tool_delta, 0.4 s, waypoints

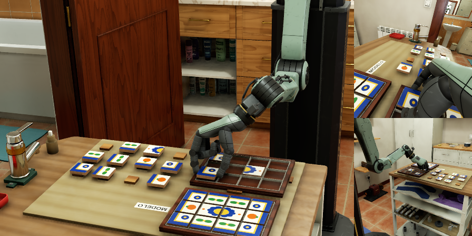R 49 749 1407, -20 89 -40, -93 -5 36, 30, tips 20 22 148, 19 87 150, 8 54 76, -13 52 67. Camera 790, -2 39 92, 100 5 0

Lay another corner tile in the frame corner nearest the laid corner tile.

R500499500500500500503t500497500i501503500m500499501r500500500
